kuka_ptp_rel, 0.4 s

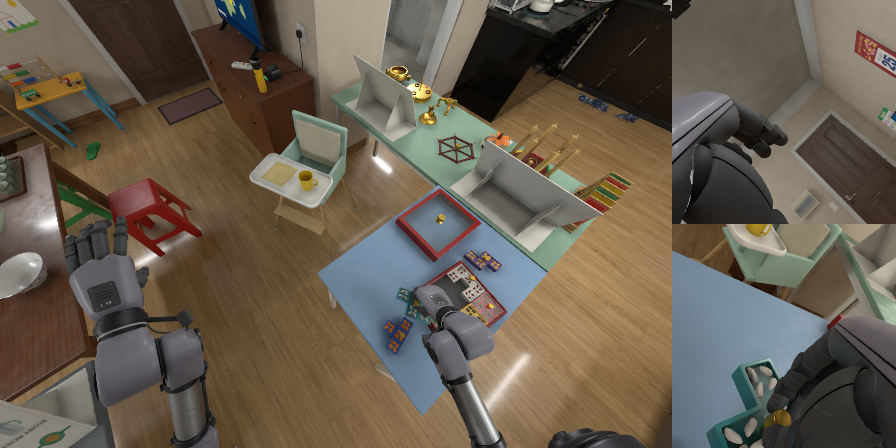R joints -38 9 134 3 -58 7, 278 -292 114, 1 0 -100, 100 0 1, 7, tips 15 36 124, 22 59 125, 5 57 125, -12 43 56, -28 40 51. L joints -8 12 137 -27 -37 19, 483 344 449, 82 33 -46, -51 6 -86, 96, tips 15 12 123, 26 -105 124, 5 -106 125, -16 -106 122, -40 -102 103. Torso joints 548. Base. Camera 223 -15 863, 47 -11 -88, -23 -97 0

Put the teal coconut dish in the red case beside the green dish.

R: PTP_REL {A1 -14.45, A2 14.84, A3 -3.27, A4 -19.76, A5 6.35, A6 49.20}
R: GRIP(0.0)
L: PTP_REL {A1 0.02, A2 0.24, A3 -0.05, A4 -0.06, A5 -0.04, A6 0.26}
